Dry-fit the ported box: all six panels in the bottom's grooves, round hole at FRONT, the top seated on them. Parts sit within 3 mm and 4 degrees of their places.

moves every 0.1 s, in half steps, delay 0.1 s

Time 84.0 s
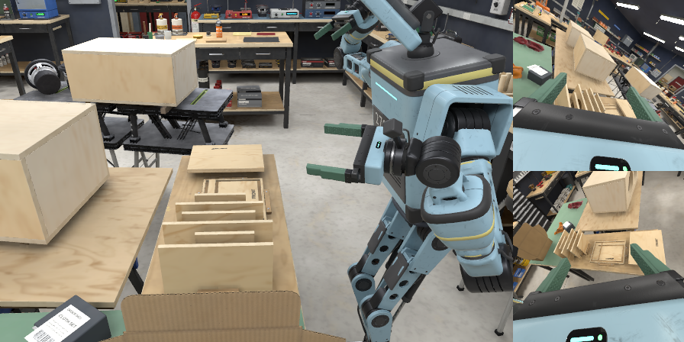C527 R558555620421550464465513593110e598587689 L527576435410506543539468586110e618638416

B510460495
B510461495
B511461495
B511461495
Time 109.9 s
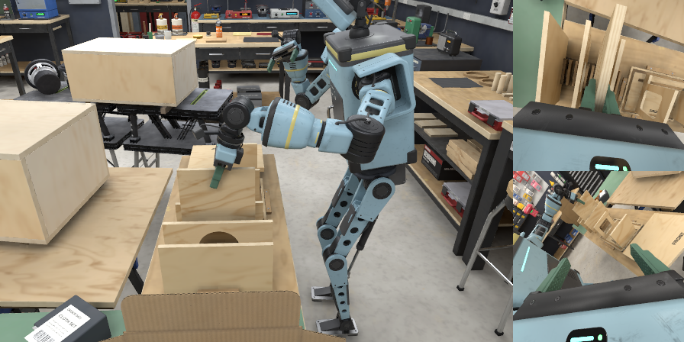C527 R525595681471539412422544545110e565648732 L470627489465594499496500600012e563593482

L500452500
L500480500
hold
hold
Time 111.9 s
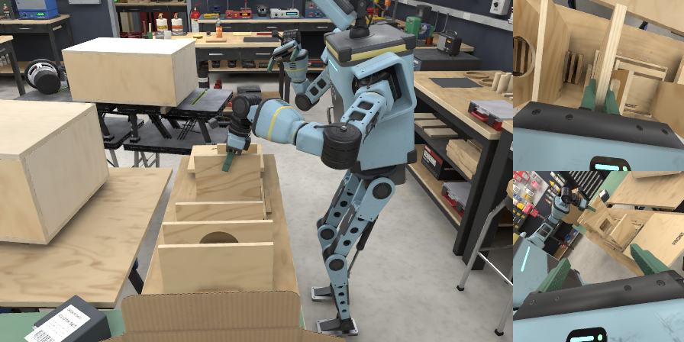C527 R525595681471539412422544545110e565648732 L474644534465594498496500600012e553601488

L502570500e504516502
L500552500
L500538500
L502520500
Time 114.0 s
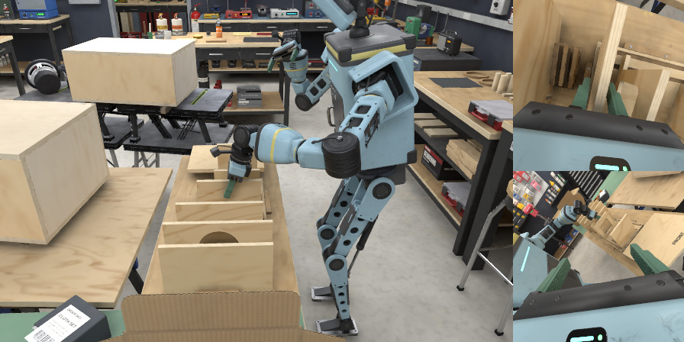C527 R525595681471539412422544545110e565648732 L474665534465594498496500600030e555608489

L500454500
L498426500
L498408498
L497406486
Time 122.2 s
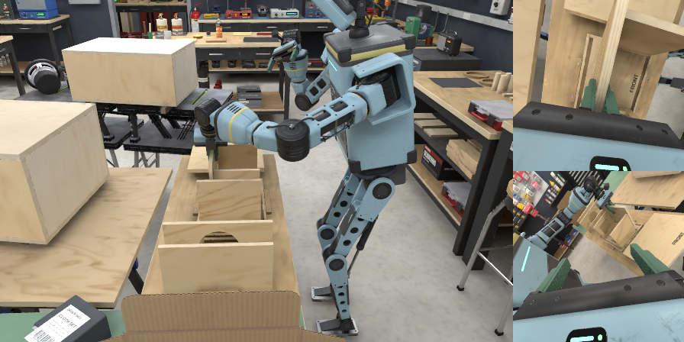C527 R525595681471539412422544545110e564648732 L460654577498595532600501505012e526611519

L500508500
L500508500
hold
hold
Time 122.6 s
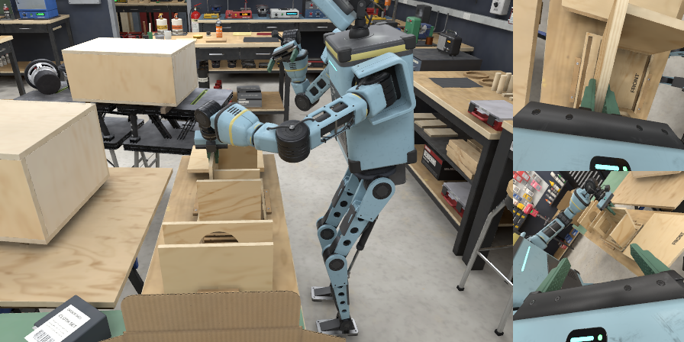C527 R525595681471539412422544545110e564648732 L460657577498595531600501504012e526611519

hold
hold
L500510500
L500522500
L500524500498500500500
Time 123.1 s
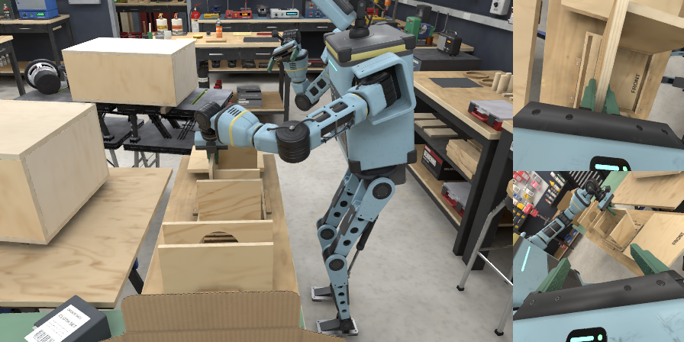C527 R525595681471539412422544545110e564648732 L460658577498595531600501504012e526612519

L500518502
L502512502
L502506500
L500502500
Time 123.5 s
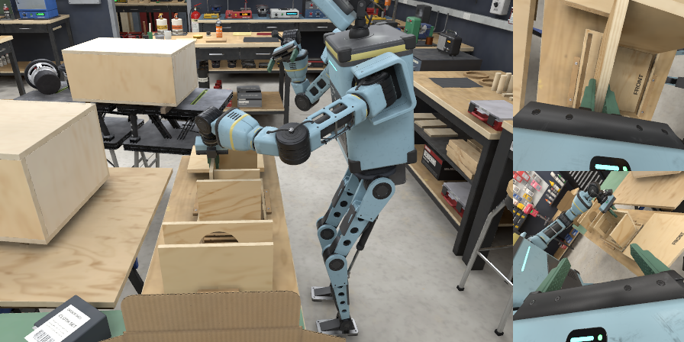C527 R525595681471539412422544545110e564648732 L460662577498595531600501504012e526614520

L500504500502500500500
L500508498
L500508496502500502500
L500504498
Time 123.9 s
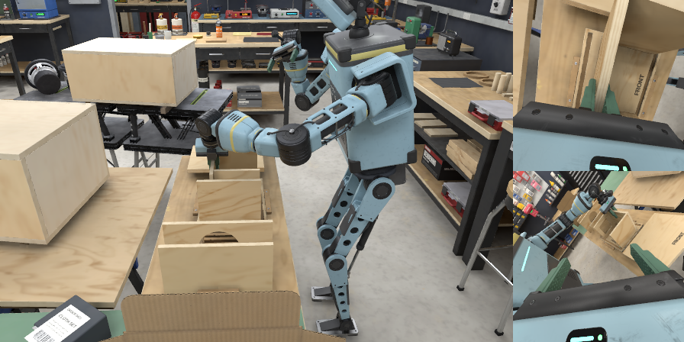C527 R525595681471539412422544545110e564648732 L460664577498595531600501504012e527615519

hold
hold
L500502500500500500518
hold
hold
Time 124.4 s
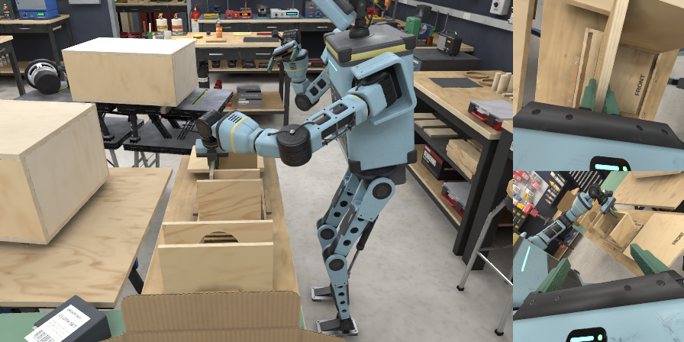C527 R525595681471539412422544545110e564648732 L460664577497595532600501504017e527615519

hold
L500482500
L500452500
L498424498
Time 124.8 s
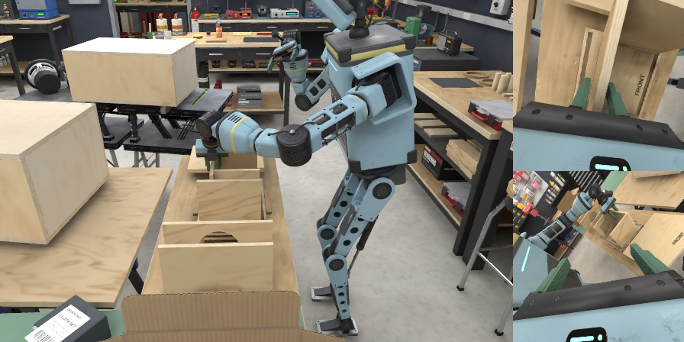C527 R525595681471539412422544545110e564648732 L460663577498595532600501504030e527615519

L500406498
L501404484500494500500
L502412458500484500500
L503440432502476500500
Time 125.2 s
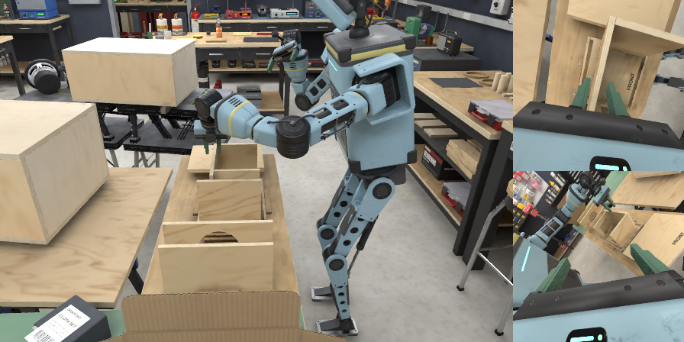C527 R525595681471539412422544545110e564648732 L460644575496595532600502506030e526606517

L506472414502468500500
L505494402502464500500
L505500400502464502500
L505500400500464502500
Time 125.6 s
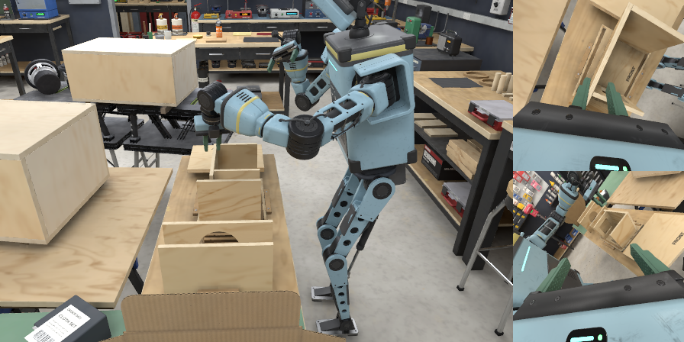C527 R525595681471539412422544545110e564648732 L462636557489594531596502529030e533603505

L505500400500464500500
L505502400502464500500
L507500400502464502500
L507500400500464502500
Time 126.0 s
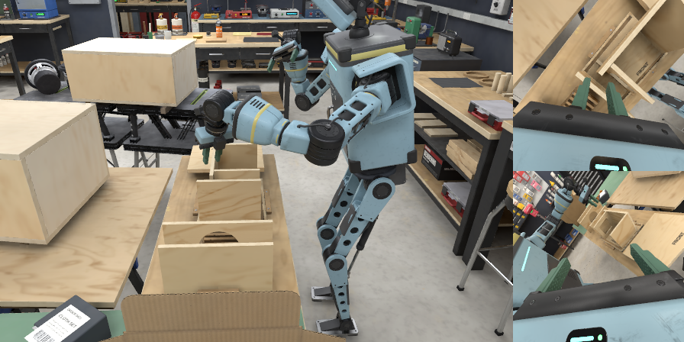C527 R525595681471539412422544545110e564648732 L463636535479594528584502554030e545602494

L507500400500462500500
L505500398502462500500
L505502398502464502500
L507500398500464502500
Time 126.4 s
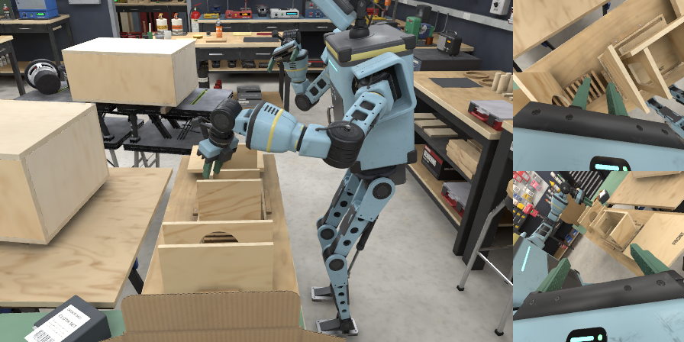C527 R525595681471539412422544545110e564648732 L465636513472593522566502575030e555600487

L507500400500464502500
L507500400500464502500
L507502398500462500500e521484489
L507500398500462500500
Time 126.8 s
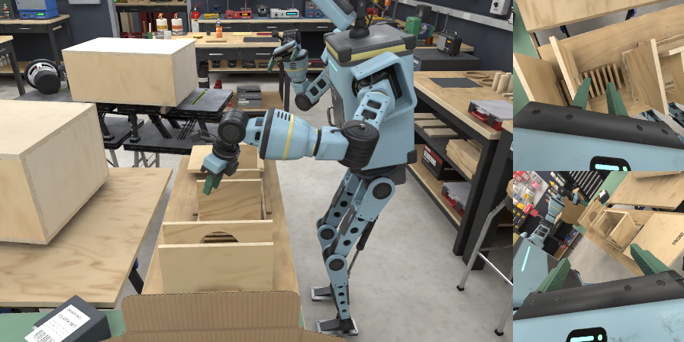C527 R525595681471539412422544545110e564648732 L467636490465593515543502590030e562598483

L507498398500464502500
L509502397500464502500
L507502398500464502500
L505516410500468502500
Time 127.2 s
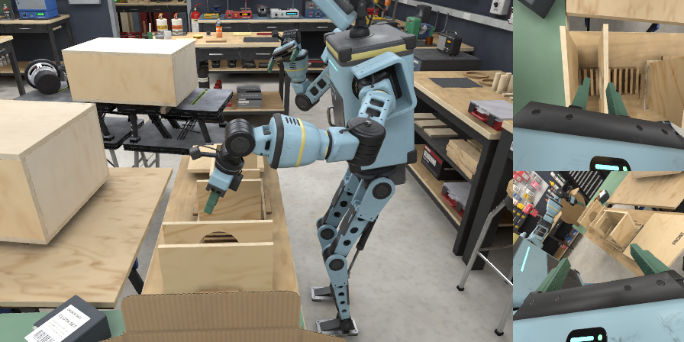C527 R525595681471539412422544545110e565648732 L469636468461592505515501599030e565596482

L505544434500476500500
L504566460500484500500
L503574484
L502572498
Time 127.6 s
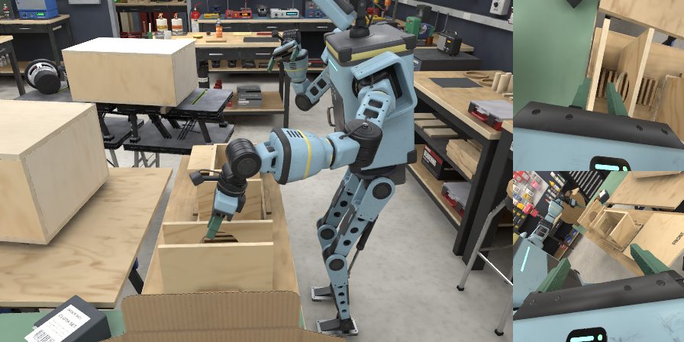C527 R525595681471539412422544545110e565648732 L471645452461592499496500600030e563598483

L500568502
L500560502
L500552500
L500538500
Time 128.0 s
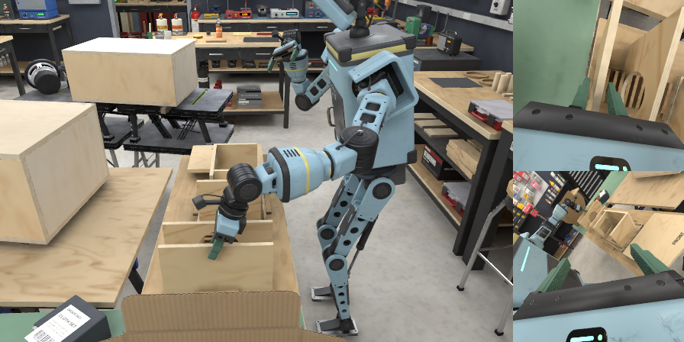C527 R525595681471539412422544545110e565648732 L471660452461592498496500600030e563603484

hold
hold
hold
hold
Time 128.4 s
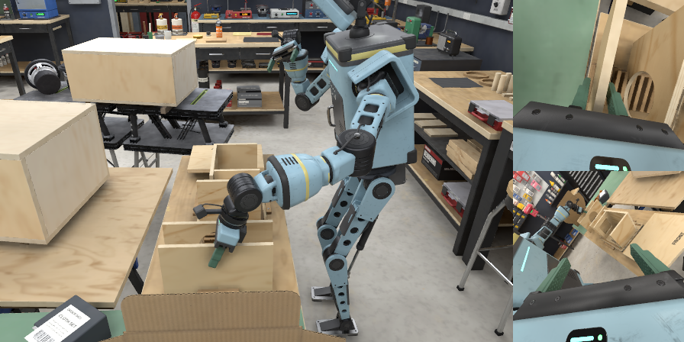C527 R525595681471539412422544545110e565648732 L471664452460592498496501600030e562604484

L500502500500500500470
hold
L500500500
hold
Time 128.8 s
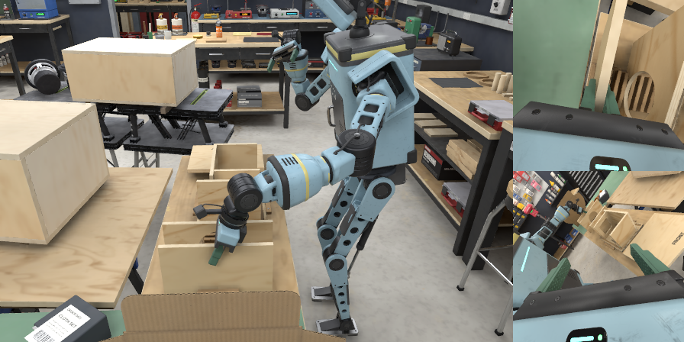C527 R525595681471539412422544545110e565648732 L471664452460592498496501600012e562604484

L500494500
L500470500
L500440500
L498412500
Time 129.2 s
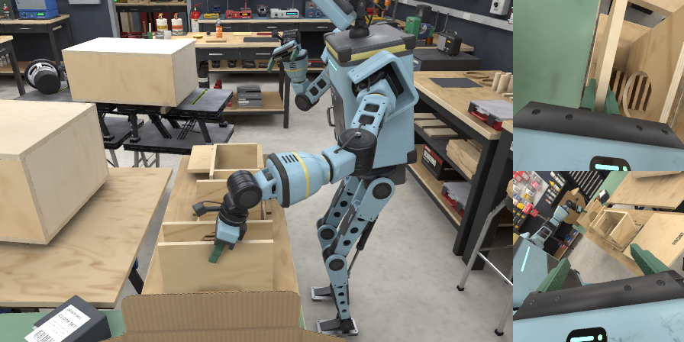C527 R525595681471539412422544545110e565648732 L471661452461592498496501600012e562604484

L500398500
L500390500
L498390500
L498390498
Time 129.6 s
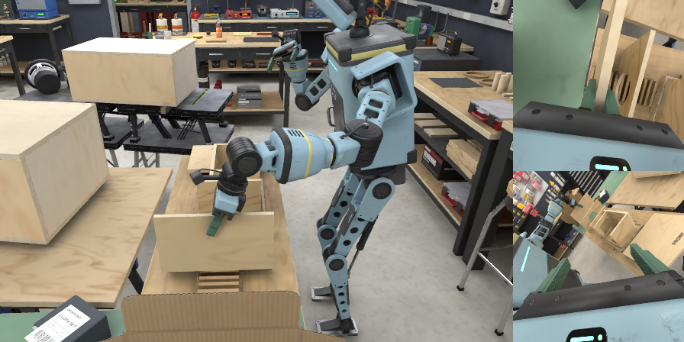C527 R525595681471539412422544545110e565648732 L471639452461592498496501600012e563597482

L498392500
L498410500
L498434500
L500466500
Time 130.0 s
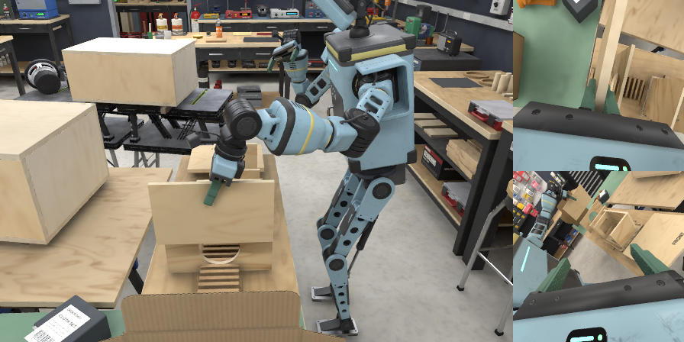C527 R525595681471539412422544545110e565648732 L471618452461592498496500600012e560590483

L500488500
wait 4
L500498502
hold
L500498502
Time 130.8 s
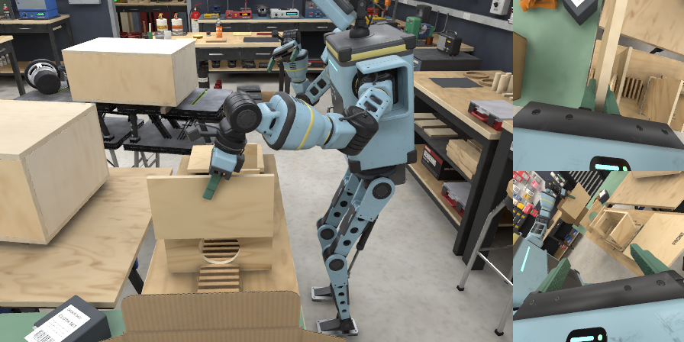C527 R525595681471539412422544545110e565648732 L471616452460592498496500600012e559589484

hold
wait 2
L496496532500510500500
L489494567500522500500
L485494591500532500500
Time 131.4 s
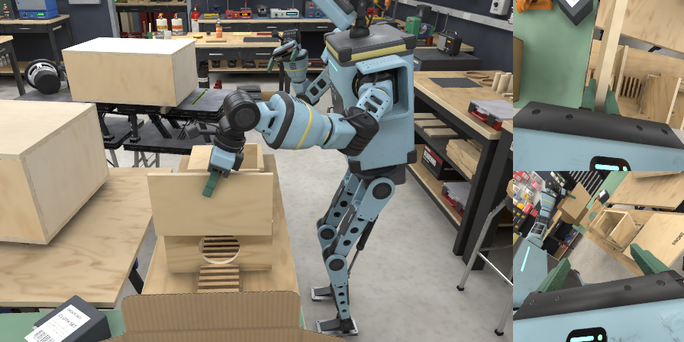C527 R525595681471539412422544545110e565648732 L470615457460592500501500600012e559589484

L483494603500536500500
L481494607500538500500
L481494605500538500500
L481492607502538500500e477500513
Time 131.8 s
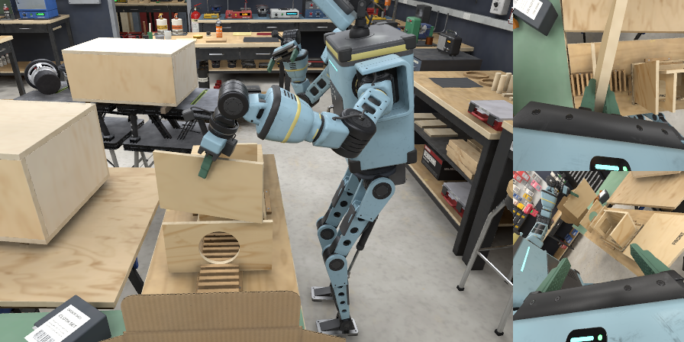C527 R525595681471539412422544545110e565648732 L465615479462592510528501596012e558591484

L483492607502538500500
L483492607500536500500
L481494607500536500500
L481492607500538500500
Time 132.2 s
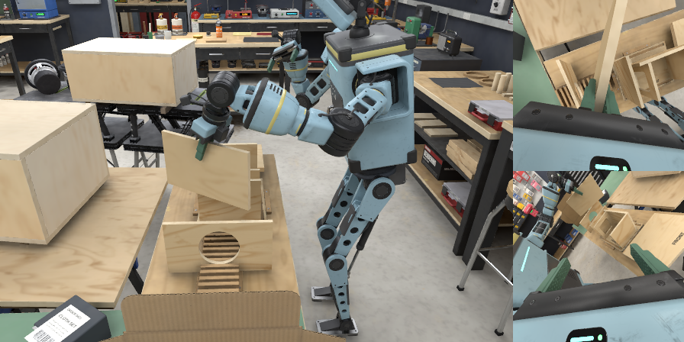C527 R525595681471539412422544545110e565648732 L461614502467592521554501584012e551592488

L483492607500538500500
L483494605500538500500
L483494605500538500500
L483492605502536502500
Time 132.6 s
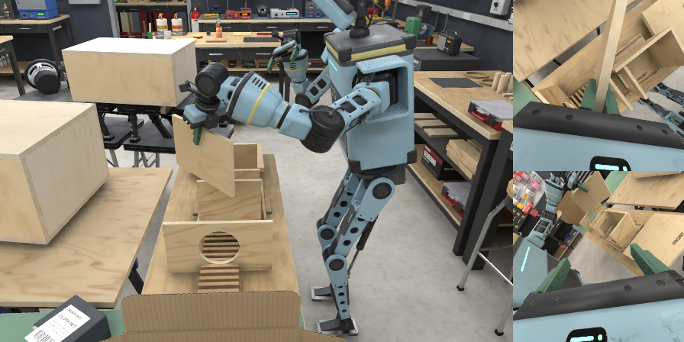C527 R525595681471539412422544545110e565648732 L456613526474592529576501565012e541593495

L483492605502536500500
L483494605500538500500
L483494605500538502500
L485494605500536500500
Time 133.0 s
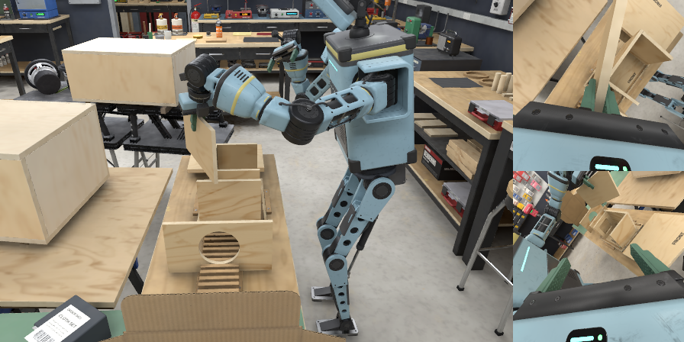C527 R525595681471539412422544545110e565648732 L452612549483592536591501540012e530592507

L485494603500536500500
L483498603500536502500
L487512595500534500500
L493548562500524500500
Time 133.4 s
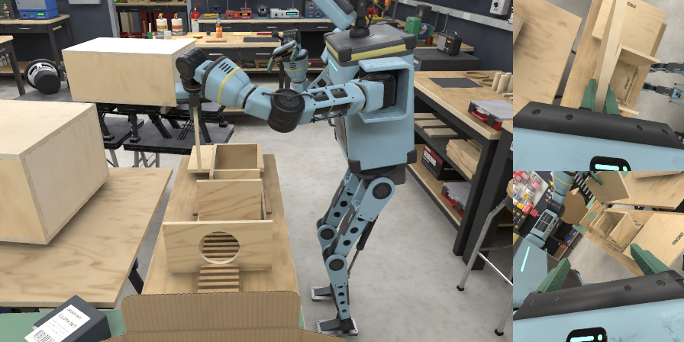C527 R525595681471539412422544545110e565648732 L448612572494592539599501513012e520590523

L499584524500512500500
L504604498
L507606490
L507606490
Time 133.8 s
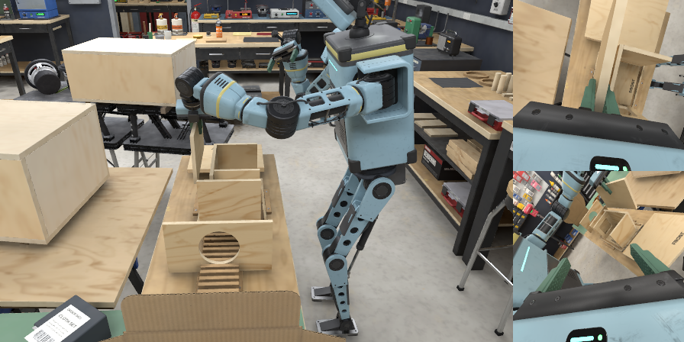C527 R525595681471539412422544545110e565648732 L448631577497592539600501505012e518597528

L508604492
L506592492500500500500
L506576494
L504556496
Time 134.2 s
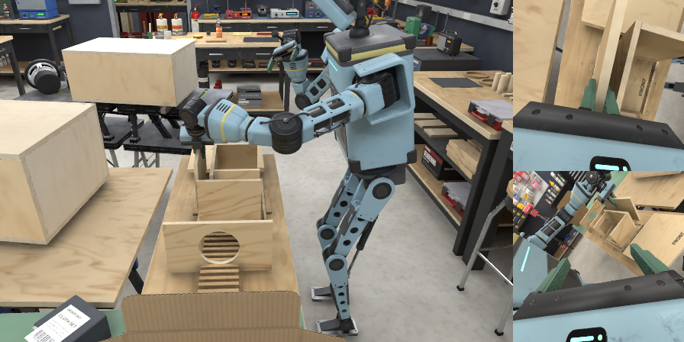C527 R525595681471539412422544545110e565648732 L449653575497592539600501505012e521608526

L502540498
L500520500
hold
hold
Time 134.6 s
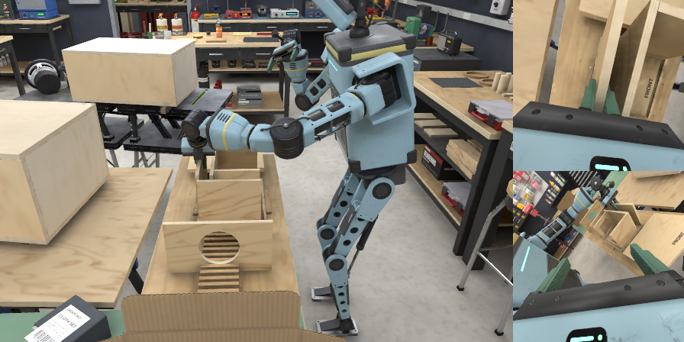C527 R525595681471539412422544545110e565648732 L449661575497592539600501505012e523612526

hold
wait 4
L506498494
L509500488
L507504490
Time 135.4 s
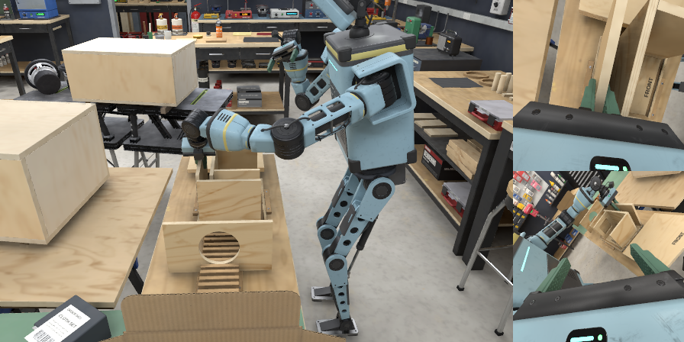C527 R525595681471539412422544545110e565648732 L450661574497592538600501505012e523612526

L504508496500502500500
L502510498
L500510500498500500500
L500510500
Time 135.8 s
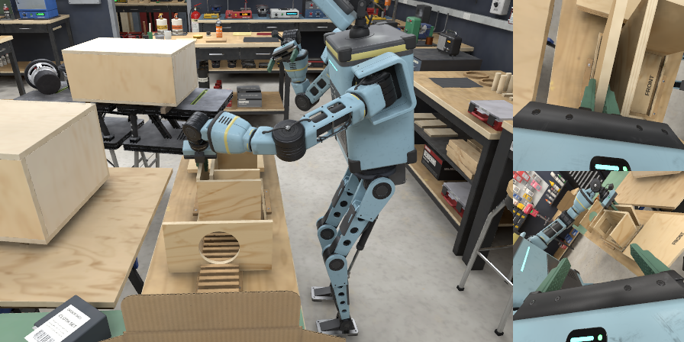C527 R525595681471539412422544545110e565648732 L451663573498592539600501504012e524613524

L500508498
L500504498
hold
hold
L500500498500500500513
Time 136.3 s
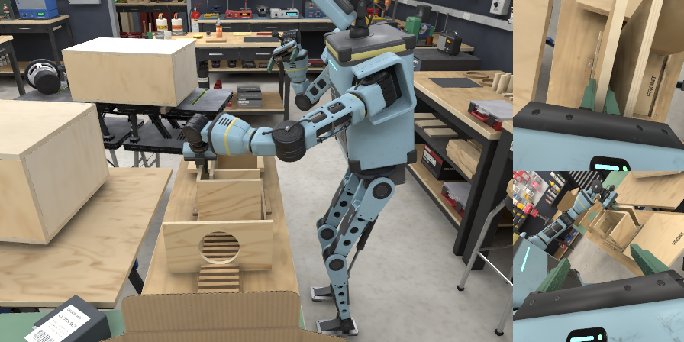C527 R525595681471539412422544545110e565648732 L450664573497592538600501504012e524614525

hold
hold
hold
L500484502
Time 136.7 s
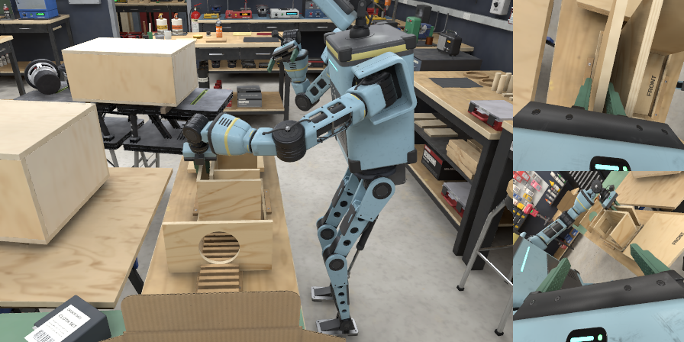C527 R525595681471539412422544545110e565648732 L450664573497592538600501504025e524614525

L500454502
L500424500
L500406498
L501402486500494500500
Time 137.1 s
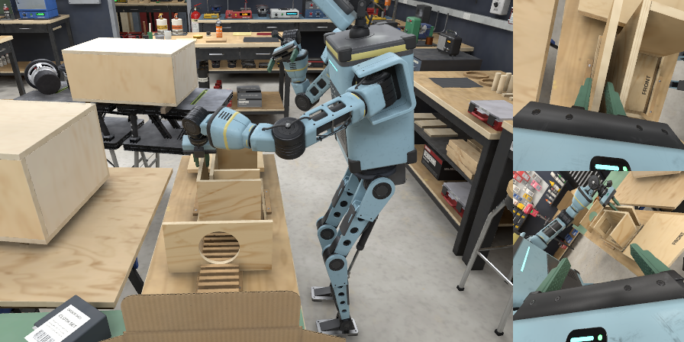C527 R525595681471539412422544545110e565648732 L450655573497592538600501504025e523610524

L506412468500484500500
L509438445498476500500
L511470431500468498500
L512492425500464498500
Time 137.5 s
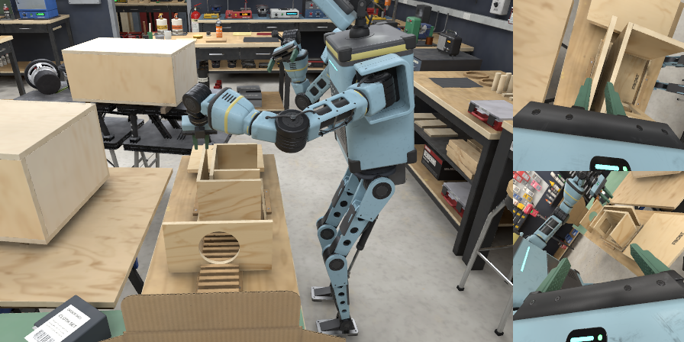C527 R525595681471539412422544545110e565648732 L452637566493593537599502515025e525603517

L512502423500464500500
L512500423500464500500
L514500421500464498500
L514500423500464498500
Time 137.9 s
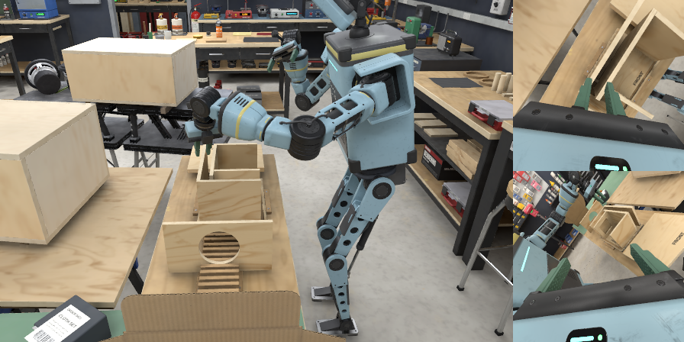C527 R525595681471539412422544545110e565648732 L455636549483592534591501542025e534603504

L514502423500464498500
L512500423498464500500
L512500421498464500500
L514500421500462500500
